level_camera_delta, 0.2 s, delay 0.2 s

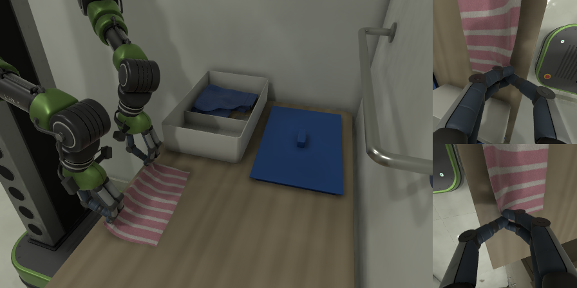R -237 530 477, 29 96 -6, 91 -29 -31, 0, tips 0 -3 140, 12 5 144, -12 5 144. L -180 529 667, 27 95 -13, -91 29 30, 0, tips 0 9 142, 12 7 142, -12 3 143. Base. Camera 574, 0 58 81, 100 1 0

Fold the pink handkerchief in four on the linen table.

R495451502495500485500t500520487i500482490m500482490 L495451502495500485500t500476485i500518488m500519488 B500500500
